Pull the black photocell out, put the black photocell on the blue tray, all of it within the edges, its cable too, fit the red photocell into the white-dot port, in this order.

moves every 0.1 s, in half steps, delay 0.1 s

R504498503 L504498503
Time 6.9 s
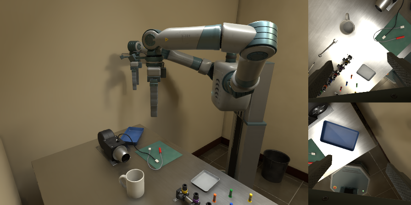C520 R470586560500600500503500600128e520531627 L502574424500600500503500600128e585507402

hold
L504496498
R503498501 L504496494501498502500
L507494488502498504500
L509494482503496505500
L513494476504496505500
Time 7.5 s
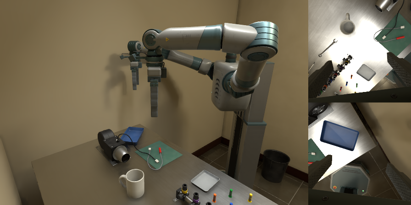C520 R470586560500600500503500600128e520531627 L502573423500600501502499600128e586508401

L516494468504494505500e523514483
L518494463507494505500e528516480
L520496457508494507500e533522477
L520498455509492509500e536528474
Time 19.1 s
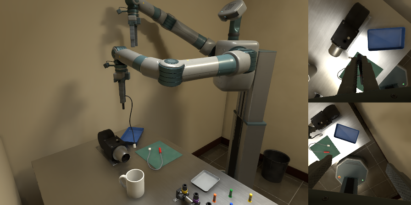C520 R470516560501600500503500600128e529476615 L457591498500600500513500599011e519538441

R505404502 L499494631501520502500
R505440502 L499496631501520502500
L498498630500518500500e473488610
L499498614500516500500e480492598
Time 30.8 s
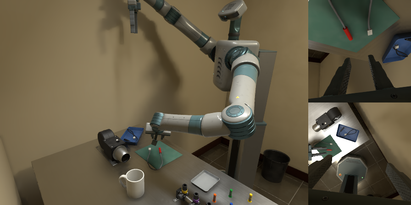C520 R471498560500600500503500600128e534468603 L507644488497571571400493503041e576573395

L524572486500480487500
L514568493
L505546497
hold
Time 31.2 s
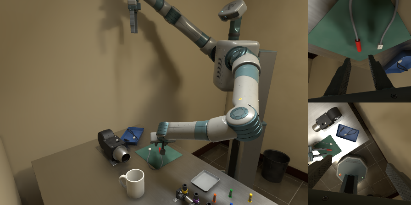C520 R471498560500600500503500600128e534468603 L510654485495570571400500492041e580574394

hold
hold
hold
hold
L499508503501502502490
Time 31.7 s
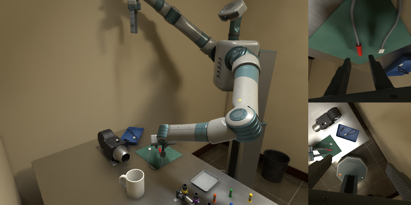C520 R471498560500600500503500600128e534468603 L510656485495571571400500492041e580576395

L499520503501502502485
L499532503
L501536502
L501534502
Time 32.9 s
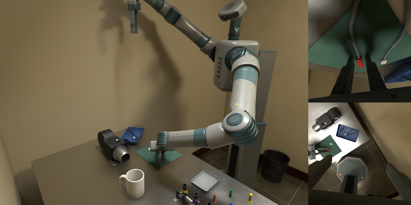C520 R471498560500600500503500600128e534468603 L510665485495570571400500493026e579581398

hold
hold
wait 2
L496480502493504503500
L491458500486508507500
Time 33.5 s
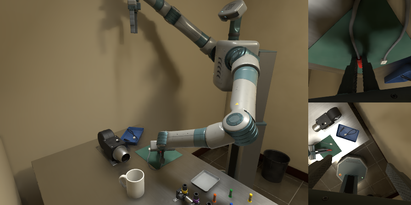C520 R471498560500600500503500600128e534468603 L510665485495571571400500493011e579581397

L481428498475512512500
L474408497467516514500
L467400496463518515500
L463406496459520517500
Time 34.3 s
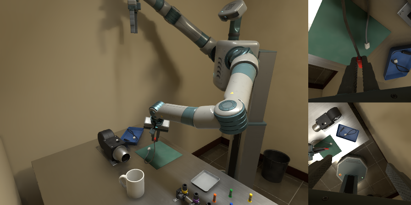C520 R471498560500600500503500600128e534468603 L501644484493589545402486512011e568569397

L438466496458520518500e424484545
L437470497459520520500
L434470496459520520500
L434470496459520520500
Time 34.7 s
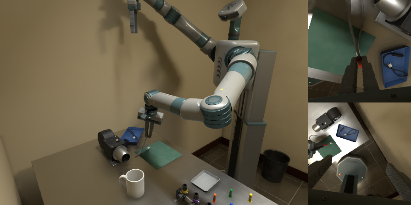C520 R471498560500600500503500600128e534468603 L491638483488596526405482526011e557566403

L434470496458520518500
L434470496458520518500
L435470498458520518500
L433468499459520520500
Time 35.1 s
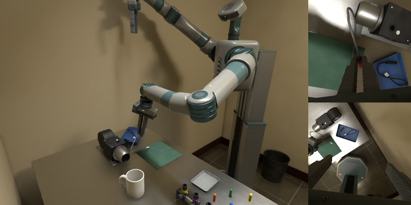C520 R471498560500600500503500600128e534468603 L480634482481598505411480541011e546564411

L433466499459520520500
L433466499459520520500e444478558
L433466499459520517500e447476556
L433466499460520519500e450476557
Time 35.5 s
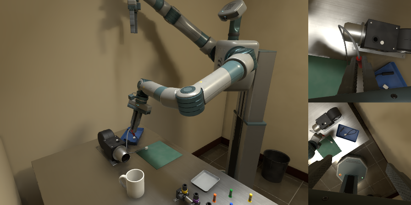C520 R471498560500600500503500600128e534468603 L469629481471595486418483555011e537562420

L433464499460520519500
L434466501459520520500
L438478501459520520500
L445496500459520520500
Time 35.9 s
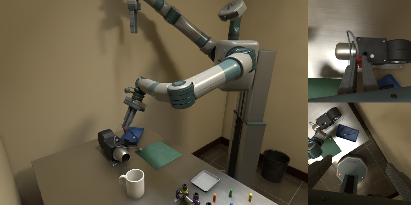C520 R471498560500600500503500600128e534468603 L458624481460586470427489567011e530558428

L461526501466518516500
L476548500471514514500
L489556501480510509500e492530530
L496548500486508507500
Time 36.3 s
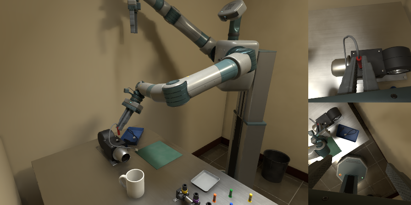C520 R471498560500600500503500600128e534468603 L451627480449575458434497575011e526560435

L500528500
L503514501
hold
hold
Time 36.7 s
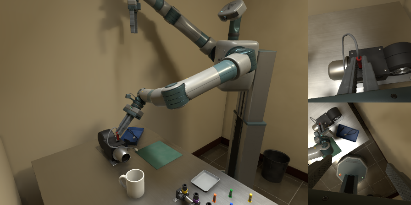C520 R471498560500600500503500600128e534468603 L450633480445571455437500577011e525563438

hold
hold
hold
hold
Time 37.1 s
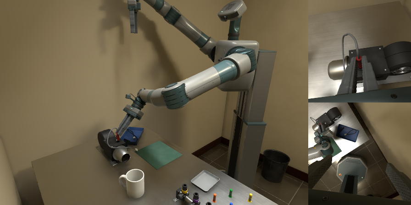C520 R471498560500600500503500600128e534468603 L450633480445571455437500577011e525563438

L504500503495500507500
L505502502491500513500
L505506502489500514500
L504506500
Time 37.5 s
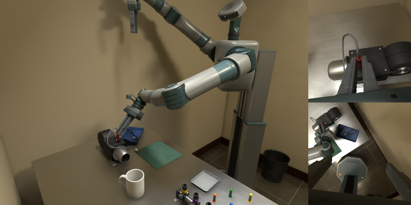C520 R471498560500600500503500600128e534468603 L450634480444569454437500577011e525564438

L503508501
L502510499
L503512501
L503512501
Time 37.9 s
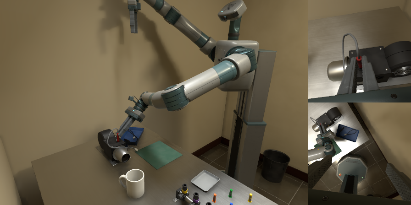C520 R471498560500600500503500600128e534468603 L450635480441565452437500577011e525566440

L503512501
L503512501
L504512503
L504512503
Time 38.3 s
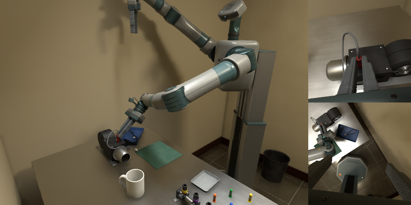C520 R471498560500600500503500600128e534468603 L450638480441565452437500577011e526567440

L504516503
L504520503
L501498502
L503498501501500497500
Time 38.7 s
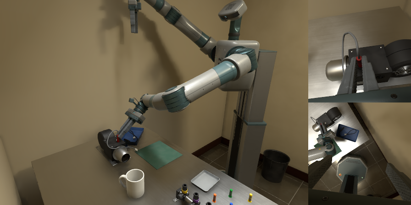C520 R471498560500600500503500600128e534468603 L450638480440563451437499577011e526568440

hold
L503498501
hold
hold
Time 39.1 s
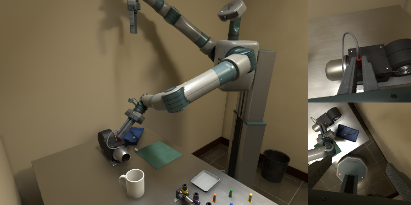C520 R470498560500600500503500600128e534468603 L450638480441565452436500577011e526568440

hold
L503498501
L503500501
L503504501
L503508501502500495500
L503512501511500486500
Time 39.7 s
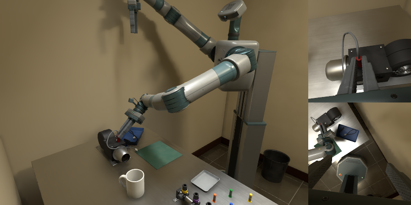C520 R471498560500600500503500600128e534468603 L450638480441564452437500577011e526568440

L504512500519500475500
L505508502527500467500
L506504504527500465500
L509502505529500464500e499474485
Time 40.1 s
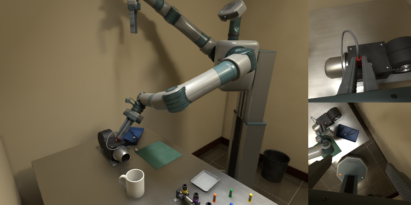C520 R470498560500600500503500600128e534468603 L450639480448573457436500577011e527567438

L509500505529500464500
L509500505529500464500
L509500505528500462500
L507500505528500462500
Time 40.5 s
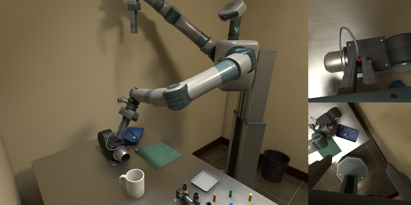C520 R471498560500600500503500600128e534468603 L450640480463588470436500577011e527563435

L506500504528500462500
L506500504529500464500
L506500504529500464500
L506500504527500465500
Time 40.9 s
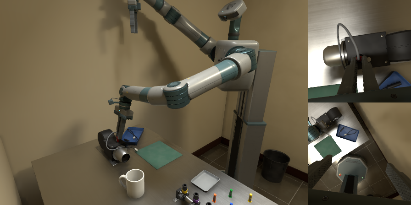C520 R471498560500600500503500600128e534468604 L450639480481597484436500577011e526561435

L506502504525500468500
L505508502516500479500
L505512502
L505518502
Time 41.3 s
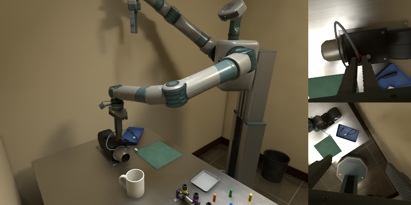C520 R471498560500600500503500600128e534468603 L451639481498600499436500577011e525561438

L504524500
L503522501
L503522501
L504526500
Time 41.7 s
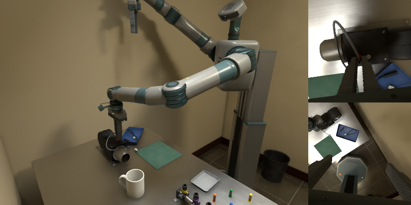C520 R471498560500600500503500600128e534468603 L451641481500600500436500577011e525562439

L504528500
L503528501
L503522501
L503522501
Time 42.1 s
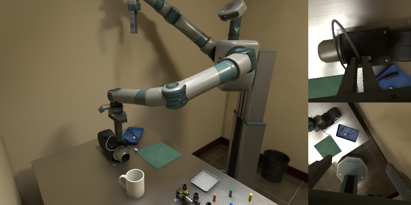C520 R471498560500600500503500600128e534468603 L451644481500600500436500577011e525563439

L503522501
L503524501
L503528501
L503534501
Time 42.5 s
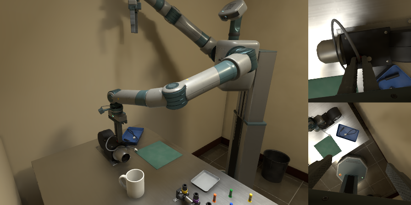C520 R471498560500600500503500600128e534468603 L451645481500600500436500577011e525564440

L503538501
L500500500
hold
hold
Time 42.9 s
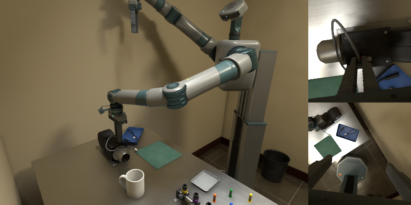C520 R472498560500600500503500600128e534468603 L451645481500600500436500577011e524564441

hold
hold
hold
L503498501
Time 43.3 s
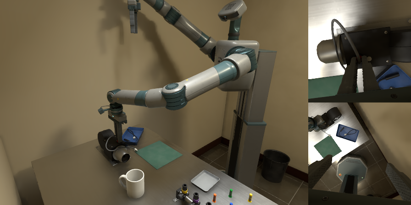C520 R471498560500600500503500600128e534468603 L451645481500600500436500577011e525564440

L503496501
hold
hold
hold
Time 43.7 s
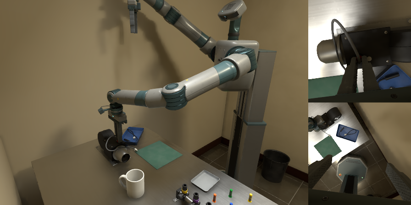C520 R470498560500600500503500600128e534468603 L451645481500600500436500577011e525564440

L503494501500500500521
hold
hold
hold
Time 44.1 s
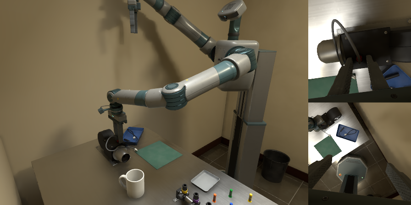C520 R471498560500600500503500600128e534468604 L451644481500600500436500577032e525564440

L503494501500502500505
L503476501
L503450501500500500509
L503416501
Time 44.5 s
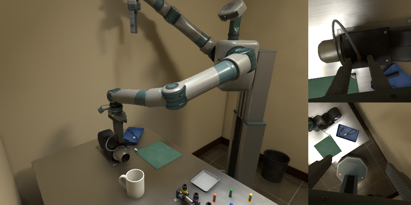C520 R471498560500600500503500600128e534468603 L451643480500600500437500578047e525564439

L504390503500500500509
L504372503e489438490
L504370503500500500505e488434493
L503384501
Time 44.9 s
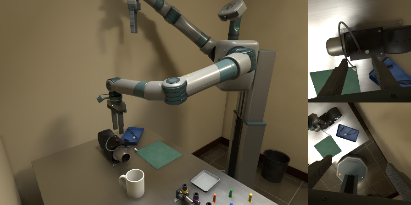C520 R471498560500600500503500600128e534468604 L451626481500600500437500577060e524557437

L504408503
L504442503
hold
hold
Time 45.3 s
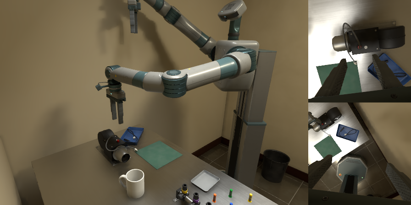C520 R471498560500600500503500600128e534468603 L451613480500600500437500577060e524549435

hold
hold
hold
hold
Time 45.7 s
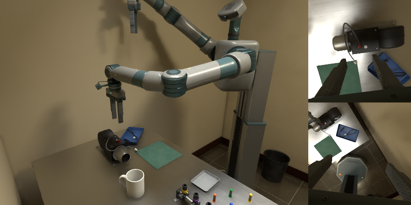C520 R471498560500600500503500600128e534468603 L451612480500600500437500577060e523548435

hold
hold
hold
hold
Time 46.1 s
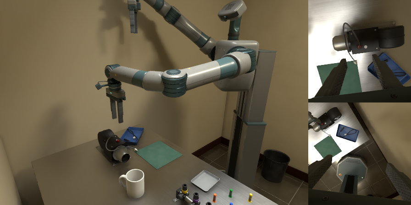C520 R471498560500600500503500600128e534468603 L451612480500600500437500577060e523548435

done
